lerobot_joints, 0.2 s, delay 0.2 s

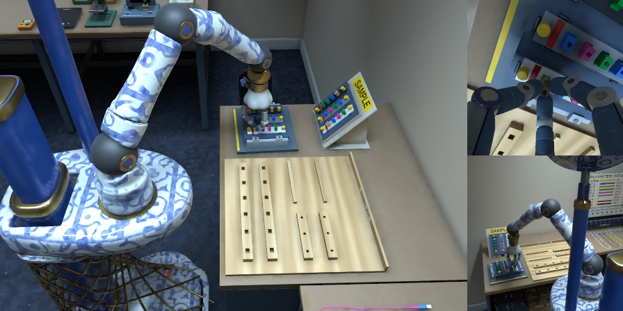R joints -48 37 -8 96 6 47 37, 432 328 79, 1 0 -100, 100 0 1, 9, tips 0 -11 146, 12 7 147, -11 6 147. Torso joints 535. Base. Camera 349 -694 962, 0 70 -71, 100 -1 -1
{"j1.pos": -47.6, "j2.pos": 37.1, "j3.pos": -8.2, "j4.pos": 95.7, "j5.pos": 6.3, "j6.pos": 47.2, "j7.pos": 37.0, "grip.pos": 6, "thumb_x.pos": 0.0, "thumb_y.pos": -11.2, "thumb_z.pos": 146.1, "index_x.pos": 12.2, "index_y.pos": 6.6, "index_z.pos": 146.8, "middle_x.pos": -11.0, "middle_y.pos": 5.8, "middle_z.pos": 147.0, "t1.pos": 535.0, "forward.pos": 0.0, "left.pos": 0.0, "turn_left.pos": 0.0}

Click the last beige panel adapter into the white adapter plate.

{"j1.pos": -47.6, "j2.pos": 38.1, "j3.pos": -8.0, "j4.pos": 96.1, "j5.pos": 6.4, "j6.pos": 45.8, "j7.pos": 37.0, "grip.pos": 0, "thumb_x.pos": 0.0, "thumb_y.pos": 1.8, "thumb_z.pos": 139.1, "index_x.pos": -7.3, "index_y.pos": -2.4, "index_z.pos": 135.8, "middle_x.pos": 8.5, "middle_y.pos": -3.7, "middle_z.pos": 135.0, "t1.pos": 535.0, "forward.pos": 0.1, "left.pos": -0.2, "turn_left.pos": 0.0}
